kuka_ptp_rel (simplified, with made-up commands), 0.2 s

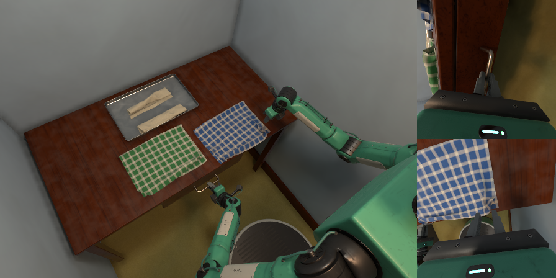R joints 26 18 -24 92 24 -102 24, 614 -231 930, 13 0 -99, -1 -100 0, 26. L joints 19 29 -74 80 -38 -48 11, 541 160 716, 82 -2 -57, -57 0 -82, 10. Torso joints 810. Base. Camera 248 516 1996, 36 -34 -87, -57 -82 9

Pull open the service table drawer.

R: PTP_REL {A1 -0.02, A2 0.01, A3 0.01, A4 0.06, A5 0.00, A6 -0.02, A7 0.01}
L: PTP_REL {A1 -0.17, A2 0.16, A3 0.00, A4 0.39, A5 -0.06, A6 -0.22, A7 -0.04}
L: GRIP(0.0)
